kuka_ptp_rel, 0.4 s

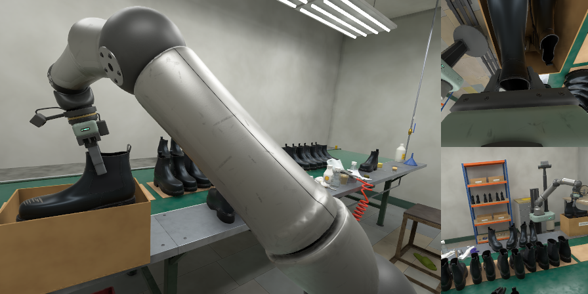R joints -47 42 -44 65 12 87 106, 593 193 283, -3 -27 -96, 99 -11 0, 54. Torso joints 513. Base. Camera -43 270 451, 80 -58 -17, -57 -82 6

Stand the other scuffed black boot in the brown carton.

PTP_REL {A1 -0.75, A2 2.96, A3 1.73, A4 8.45, A5 1.38, A6 -10.69, A7 0.55}
GRIP(46.7)
